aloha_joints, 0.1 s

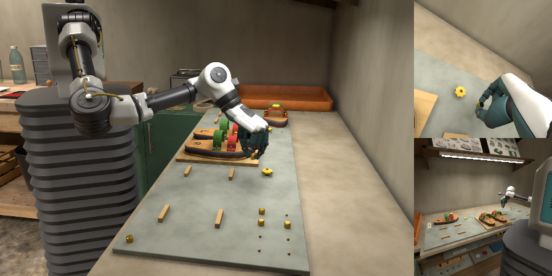R joints 3 57 106 28 -77 54, 450 -525 87, 0 0 -100, 77 -64 0, 1, tips 16 36 123, 16 60 124, 7 44 63, -10 42 56, -22 41 51. Torso joints 349. Base. Camera 125 -1321 429, 23 92 -33, 97 -25 -1
[0.055, 0.987, 1.848, 0.488, -1.346, 0.936, 0.01, 0.016, 0.036, 0.123, 0.016, 0.060, 0.124, 0.007, 0.044, 0.063, -0.010, 0.042, 0.056, -0.022, 0.041, 0.051, 0.349, 0.000, 0.000, 0.000]

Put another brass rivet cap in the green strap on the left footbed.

[0.099, 0.856, 2.001, 0.400, -1.512, 0.890, 0.00, 0.017, 0.045, 0.120, 0.017, 0.051, 0.121, 0.007, 0.044, 0.063, -0.011, 0.043, 0.056, -0.021, 0.041, 0.052, 0.349, 0.000, 0.000, 0.000]
